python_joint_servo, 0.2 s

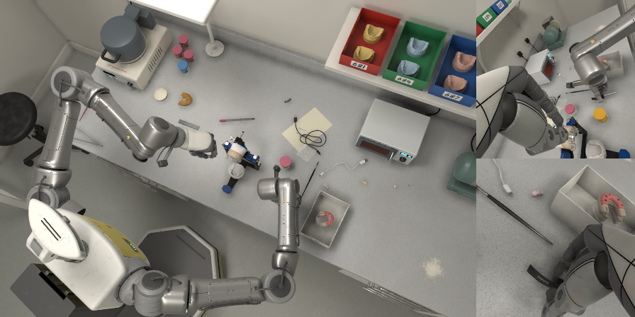R joints 50 59 -51 89 -127 90 -69, 630 -339 11, 0 28 -96, 28 -92 -27, 9, tips 17 33 122, 18 69 123, 7 47 80, -11 43 71. L joints 104 46 -74 123 76 -60 62, 534 -91 360, 2 -6 -100, -67 74 -6, 0, tips 17 -39 134, 18 -61 135, 7 -48 68, -11 -47 60. Torso joints 751. Base. Camera 359 -541 1599, 17 28 -95, 61 -78 -12
right.servo_j([0.869, 1.029, -0.899, 1.552, -2.215, 1.579, -1.197])
right.gripper.move(0.009)
right.move_thumb(0.017, 0.033, 0.122)
right.move_index(0.018, 0.069, 0.123)
right.move_middle(0.007, 0.047, 0.080)
right.move_ring(-0.011, 0.043, 0.071)
left.servo_j([1.817, 0.806, -1.292, 2.151, 1.329, -1.052, 1.080])
left.gripper.move(0.000)
left.move_thumb(0.017, -0.039, 0.134)
left.move_index(0.018, -0.061, 0.135)
left.move_middle(0.007, -0.048, 0.068)
left.move_ring(-0.011, -0.047, 0.060)
torso.move(0.751)
base.move(0.000, 0.000, 0.000)

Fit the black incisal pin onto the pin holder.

right.servo_j([0.869, 1.034, -0.918, 1.604, -2.280, 1.581, -1.147])
right.gripper.move(0.008)
right.move_thumb(0.017, 0.035, 0.122)
right.move_index(0.018, 0.068, 0.123)
left.move_thumb(0.016, -0.048, 0.131)
left.move_index(0.019, -0.051, 0.132)
